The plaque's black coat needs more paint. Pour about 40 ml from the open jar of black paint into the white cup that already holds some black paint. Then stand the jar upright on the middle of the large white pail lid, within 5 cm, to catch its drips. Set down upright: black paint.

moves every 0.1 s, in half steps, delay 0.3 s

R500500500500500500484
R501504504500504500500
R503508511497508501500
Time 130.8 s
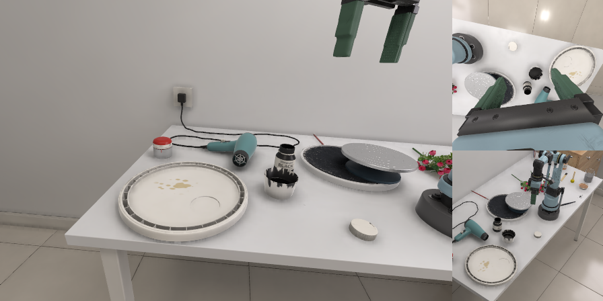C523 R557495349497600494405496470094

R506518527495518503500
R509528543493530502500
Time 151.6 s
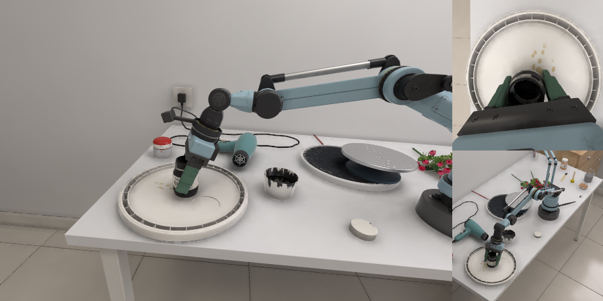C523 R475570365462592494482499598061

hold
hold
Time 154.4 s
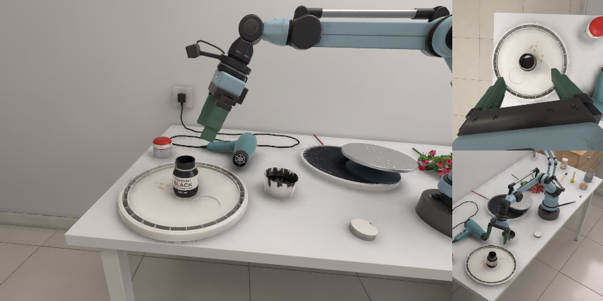C523 R488537367462592494482499598094

hold
hold
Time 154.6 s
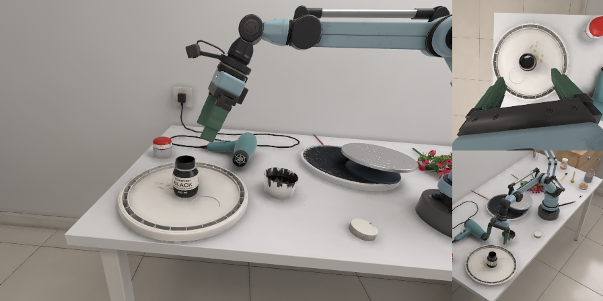C523 R488537367462592494482499598094

hold
hold
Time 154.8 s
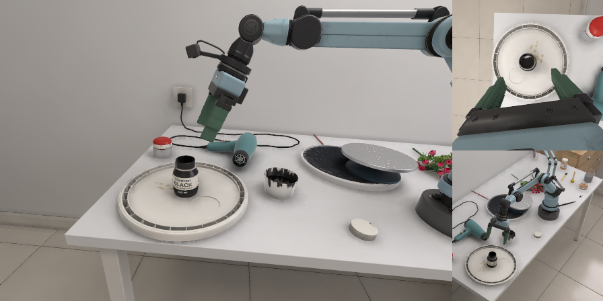C523 R488537367462592494482499598094

done
